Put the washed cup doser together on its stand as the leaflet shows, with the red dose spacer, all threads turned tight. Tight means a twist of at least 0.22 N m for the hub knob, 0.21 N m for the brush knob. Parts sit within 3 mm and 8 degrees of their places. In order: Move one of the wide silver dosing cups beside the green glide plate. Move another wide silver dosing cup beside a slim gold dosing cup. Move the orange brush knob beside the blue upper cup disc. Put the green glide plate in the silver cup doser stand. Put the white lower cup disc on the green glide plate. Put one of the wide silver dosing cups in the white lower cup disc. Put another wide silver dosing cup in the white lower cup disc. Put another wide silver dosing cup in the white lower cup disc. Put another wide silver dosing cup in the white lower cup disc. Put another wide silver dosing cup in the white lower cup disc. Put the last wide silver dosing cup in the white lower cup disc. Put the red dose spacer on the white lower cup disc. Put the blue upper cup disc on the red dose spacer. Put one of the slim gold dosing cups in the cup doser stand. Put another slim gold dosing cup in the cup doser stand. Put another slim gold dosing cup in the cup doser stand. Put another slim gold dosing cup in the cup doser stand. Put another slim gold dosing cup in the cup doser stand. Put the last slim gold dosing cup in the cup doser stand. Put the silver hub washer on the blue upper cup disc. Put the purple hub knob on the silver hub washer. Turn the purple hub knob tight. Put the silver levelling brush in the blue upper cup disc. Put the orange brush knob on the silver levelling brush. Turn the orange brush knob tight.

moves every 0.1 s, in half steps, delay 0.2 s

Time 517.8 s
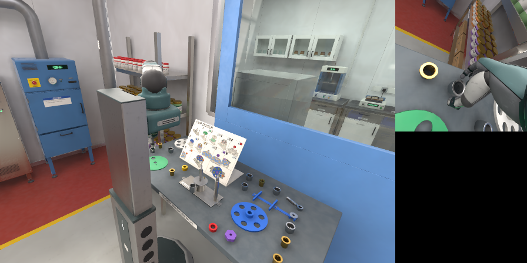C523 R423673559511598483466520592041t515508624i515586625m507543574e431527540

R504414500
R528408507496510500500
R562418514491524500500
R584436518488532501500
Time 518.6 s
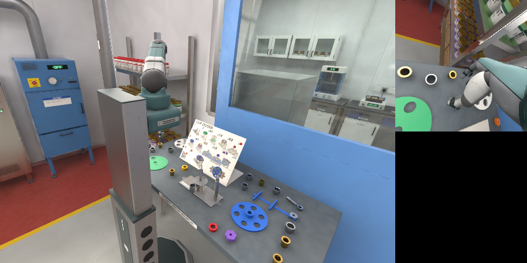C523 R441645563503596473490528596041t515508624i515586625m507543574e447500536

R518494504
hold
hold
hold
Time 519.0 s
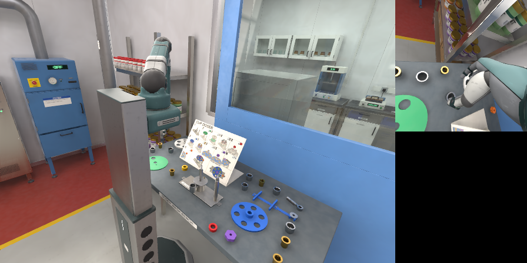C523 R446643564501596471496529595041t515508624i515586625m507543574e451498535

R501500498
Rt499494500i503494500
Rt499502501i502497501
Rt499502501i502494500
Rt499501501i502494500
Ri502494500
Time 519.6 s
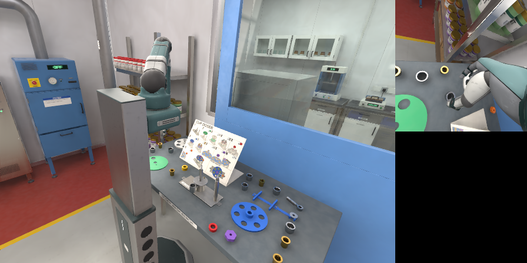C523 R446643564501596471496529595042t515505625i517582625m507543574e451498535

Rt500497501i502494500
Rt500497500i502494499
Rt500496500i502494499
Rt499495500i501494499
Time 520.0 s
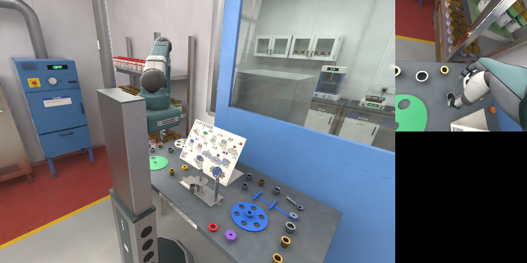C523 R446643564501596471496529595038t514506626i520575626m507543574e451498535

Ri501494499
Rt499495500i501494499
Rt499492498i501494498
Rt499493498i500494498
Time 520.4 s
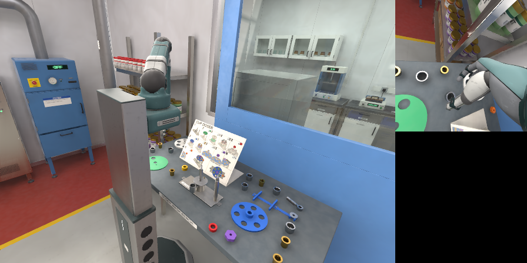C523 R446643564501596471496529595040t513500626i522567624m507543574e451498535

R502494501i500495498
R513474502500502500500i500496499
R528452502500508500500i500496500
R559436501500516500500i499496499
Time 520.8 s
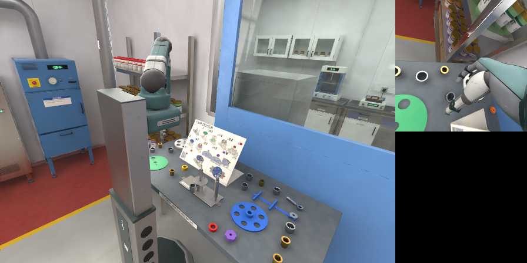C523 R446643564501596471496529595044t512493624i522560622m507543574e451497535

R589428500500522500500i499496499
R611430500500528500500i499495498
R621436502500532500500
R625442513500530500500i500496499
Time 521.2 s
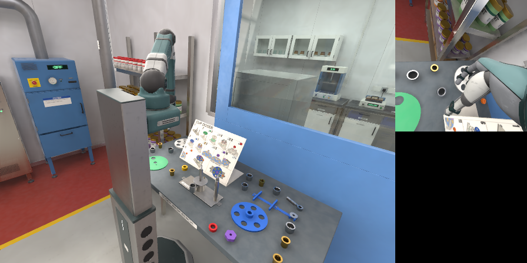C523 R460628565497596471508529595042t512492624i521555621m507543574e462484526

R627444527498528499500i500496499
R626448542498526499500i500496499
R624454552500522500500i499496498
R622462560500520500500i499496498
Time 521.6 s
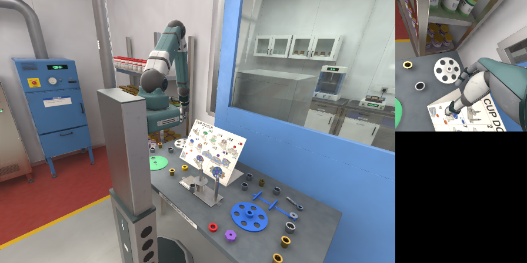C523 R482617568492596472527529592040t512492624i521550620m507543574e472478520

R619480561500518500500i499496498
R615516557500514500500i500496499
R603554549501512498500i500496499
R580586536501510498500
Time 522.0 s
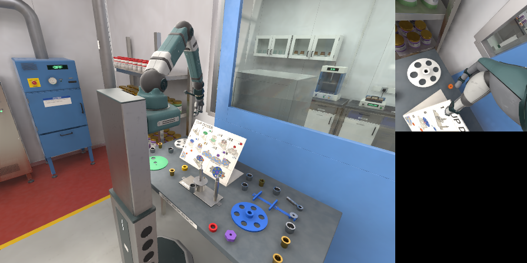C523 R506610580487595473541530586037t512492624i520545617m507543574e482481519

R556598522503508499500
R533584509
R519560502503502499500
R507530499
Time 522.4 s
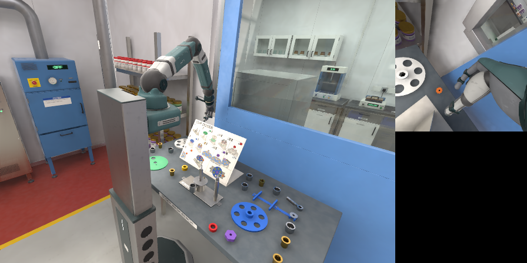C523 R524625588485595474547530583035t512492624i520541616m507543574e493499526

hold
hold
hold
Rt500496499
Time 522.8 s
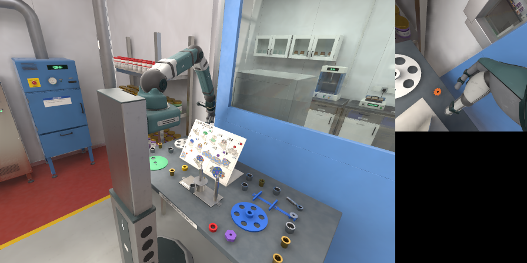C523 R526633589485596475548530582035t512492624i520541616m507543574e495506528

hold
R500500500500500500500t500496499
hold
Rt499498499
Rt500499500
Rt500499500
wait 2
R502524505497500501500
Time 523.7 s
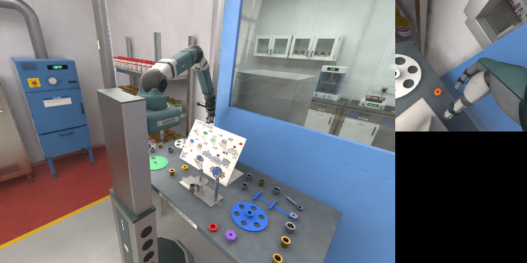C523 R526633589485596475548529582041t512487622i520541616m507543574e495506528

R503548512495500502500
R503568512495500502500
R503578508497500501500
R501584503
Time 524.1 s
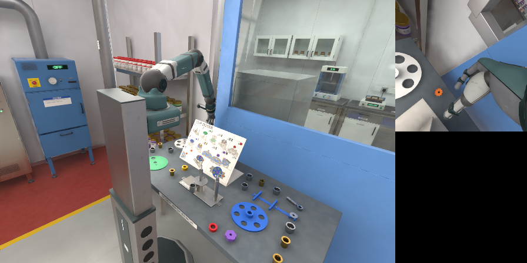C523 R526641590484595472548533582041t512487622i520541616m507543574e496515530

R500584500
R500584500
R500582500
R501568498
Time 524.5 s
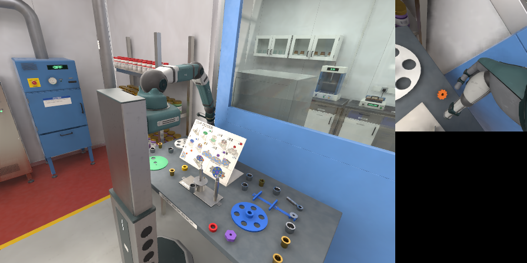C523 R527657591483594471547533581041t512486622i520541616m507543574e497527532

R501552498
R500528500
hold
hold
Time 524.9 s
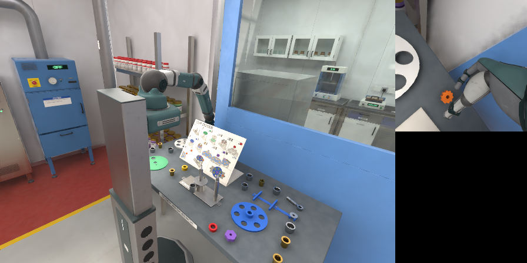C523 R527671590483594471547533581041t512486622i520541616m507543574e497542532

hold
R504502497501510503500
R507506494501520507500
R507508494501526507500
R507506494501526507500
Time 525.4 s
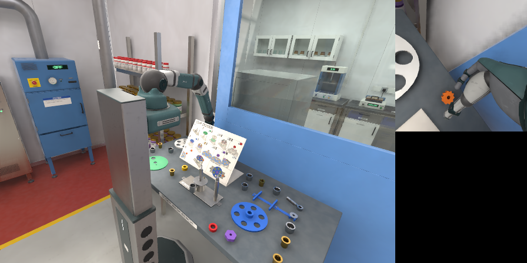C523 R527671591482594472549533580041t512486622i520541616m507543574e497543532

R507504494501524507500
R505508494501522507500
R504516497500514504500
R501524498
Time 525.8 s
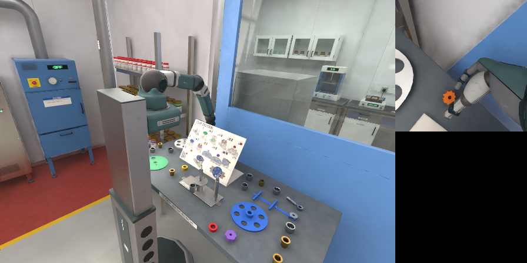C523 R528672589471593478563536569041t512486622i520541616m507543574e499545531

R501528498
R499526497
R498516495
R496508494
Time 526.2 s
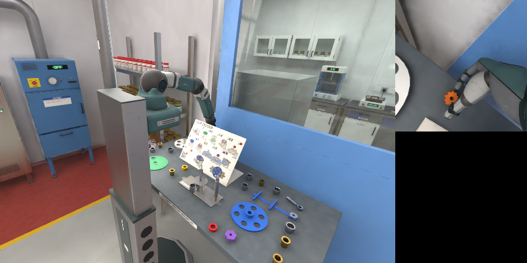C523 R528677589469593479565537566041t512487622i520541616m507543574e498550530

R497504496
hold
R500500500
hold
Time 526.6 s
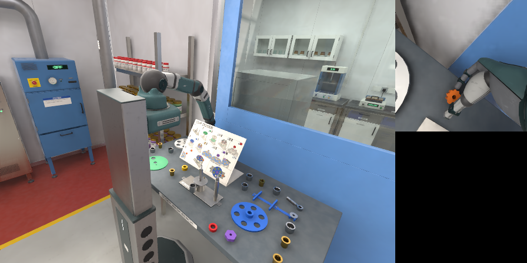C523 R527679588469593479565537566041t512487622i520541616m507543574e498552530

hold
R499498497
hold
hold
hold
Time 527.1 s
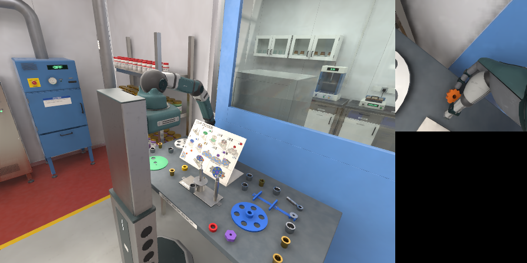C523 R527679588469593479565537566041t512487622i520541616m507543574e498552530

Rt501504501
Rt501509502
Rt501509502
Rt501509502
Rt502509501
Rt501508501
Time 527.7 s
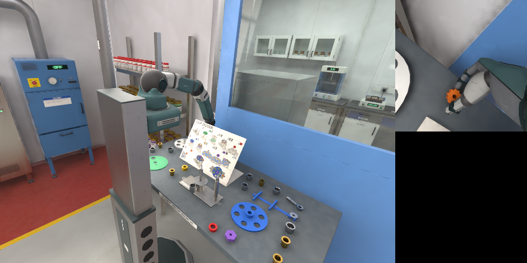C523 R527679588469593479565537566032t513495624i520541616m507543574e498552530

Rt501509501
Rt502512501i500500499
hold
hold
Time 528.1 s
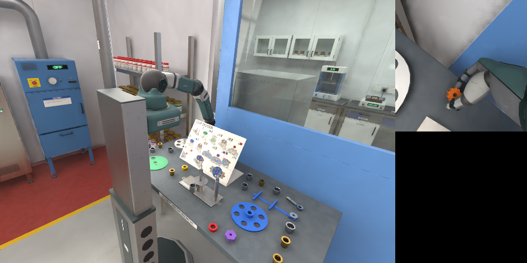C523 R527679588469593479565537566026t514501625i520542617m507543574e498551530

Ri500496498
hold
Rt501509500
R500498500
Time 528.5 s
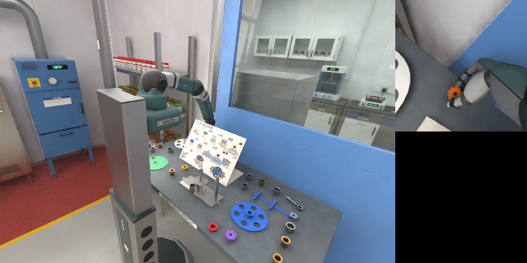C523 R527679588469593479565537566024t515504625i521544617m507543574e498551530

R500490500
R500470500
R500442500
R500408500
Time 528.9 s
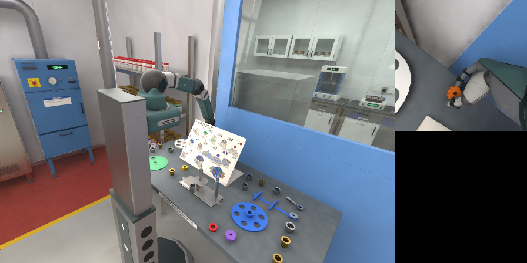C523 R527676588469593479565537566023t515505625i521545618m507543574e499548530

R500384500
R500368500
R500362500
R500362500
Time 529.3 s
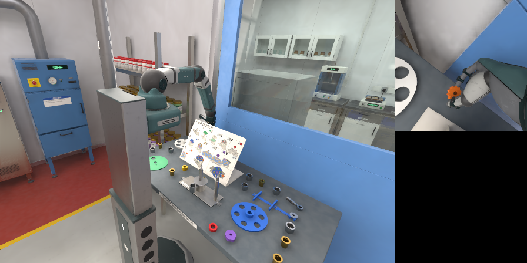C523 R527657588469593480565536567023t515506625i521545618m507543574e499532531

R501360498
R501360494
R501362483497502501500
R503372457497506501500
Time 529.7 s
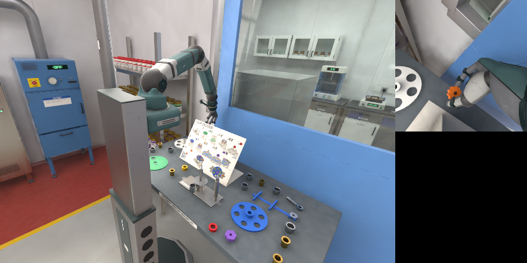C523 R527628588469593480565536567023t515506625i521545618m507543574e497506527

R506388432499508502500
R510422401499512502500
R512458377497516501500
R512496366497520501500
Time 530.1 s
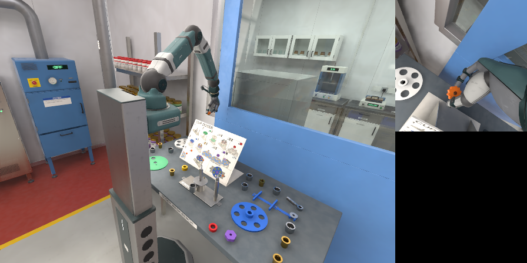C523 R528602574468593482569536563023t515506625i521545618m507543574e492480512

R513520365499522502500
R514534363497524501500
R515540361497524501500
R514542363499526502500
